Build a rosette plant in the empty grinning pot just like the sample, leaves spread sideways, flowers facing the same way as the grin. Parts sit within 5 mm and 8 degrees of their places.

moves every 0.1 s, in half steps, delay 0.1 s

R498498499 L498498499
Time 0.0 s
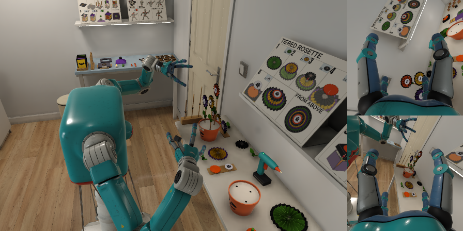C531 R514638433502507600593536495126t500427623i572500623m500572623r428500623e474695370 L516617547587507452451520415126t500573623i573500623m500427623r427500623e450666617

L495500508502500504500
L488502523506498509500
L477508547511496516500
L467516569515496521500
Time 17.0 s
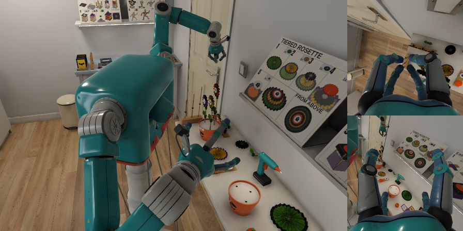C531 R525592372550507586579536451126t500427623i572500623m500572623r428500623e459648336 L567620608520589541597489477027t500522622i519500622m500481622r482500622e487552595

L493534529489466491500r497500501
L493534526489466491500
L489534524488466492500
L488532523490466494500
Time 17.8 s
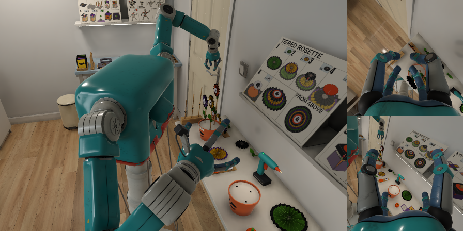C531 R525592372550507586579536451126t500427623i572500623m500572623r428500623e459648336 L562635618510593534593479530032t500523623i523500623m500477623r478500623e491555597

L481534511488466497500
L480534509488466497500
L477534507488466497500
L477534507489466498500
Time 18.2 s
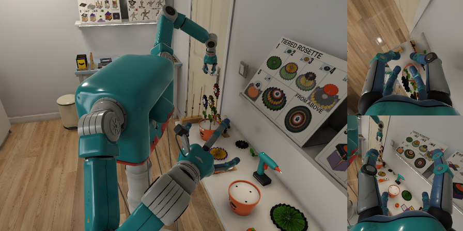C531 R525592372550507586579536451126t500427623i572500623m500572623r428500623e459648336 L558643620505596527581480556032t500523623i523500623m500477623r478500623e493557598

L476534504488466500500
L476534501488466500500
L477536499488466500500
L478534498488470500500
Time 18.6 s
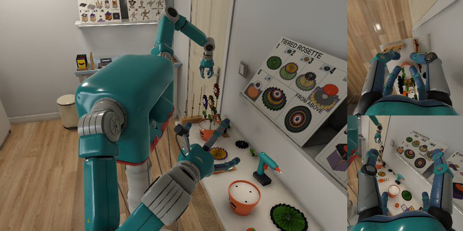C531 R525592372550507586579536451126t500427623i572500623m500572623r428500623e459648336 L554650621500598521566485573032t500523623i523500623m500477623r478500623e494558598

L482530498493476500500
L488524497494484501500
L494514498
hold
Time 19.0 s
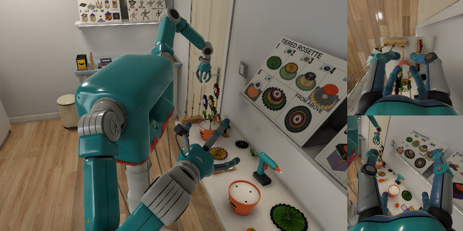C531 R525592372550507586579536451126t500427623i572500623m500572623r428500623e459648336 L550658620496599514551490586032t500523623i523500623m500477623r478500623e496560599

hold
hold
hold
hold
hold
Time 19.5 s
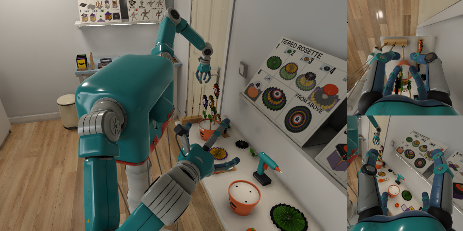C531 R525592372550507586579536451126t500427623i572500623m500572623r428500623e459648336 L550658620496599514551490585032t500523623i523500623m500477623r478500623e496560599

L498514496501498503500t500499500i497500499m500503499r503500499
L494534494498498506500t500493497i488500495m500512495r512500495
L494546494t500498500i496500499m500504499r504500499
L497550498t500492497i489500495m500511495r511500495
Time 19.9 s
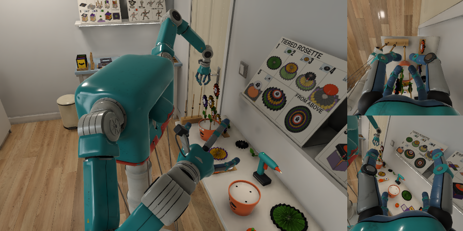C531 R525592372550507586579536451126t500427623i572500623m500572623r428500623e459648336 L549664619493599513551492586021t500519621i516500620m500484620r484500621e499563601

L496550500t500501501i502500501m500498501r498500501
L496550500t500495498i494500498m500506498r507500498
L498552499t500504503i507500504m500493504r493500504
L497552501t500503502
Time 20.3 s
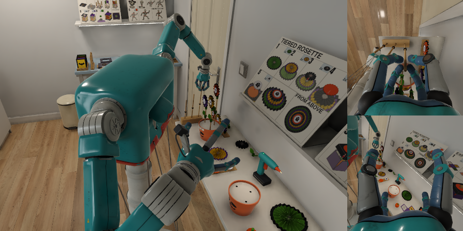C531 R525592372550507586579536451126t500427623i572500623m500572623r428500623e459648336 L548674619493599513551492586015t500516621i513500620m500487620r488500620e503567602

L499542502
L498530499
L498516499
Lr499500500
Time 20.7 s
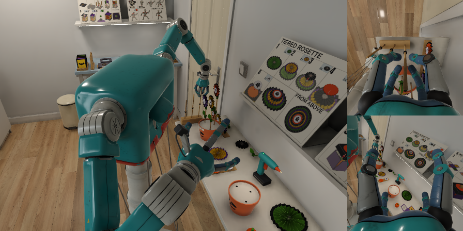C531 R525592372550507586579536451126t500427623i572500623m500572623r428500623e459648336 L548683619493599513550492586026t500520623i520500623m500481623r481500623e507573603

hold
hold
hold
hold
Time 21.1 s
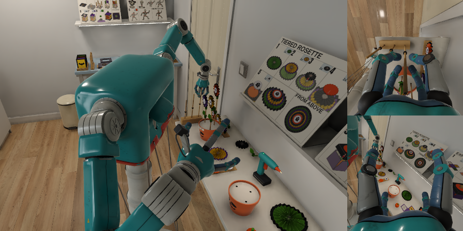C531 R525592372550507586579536451126t500427623i572500623m500572623r428500623e459648336 L548683619493599513550492586026t500520623i520500623m500480623r480500623e507573603

hold
L499504502t500495500i495500500m500505500r505500500
L497512501
L497514501t500495500i494500500m500506500r506500500
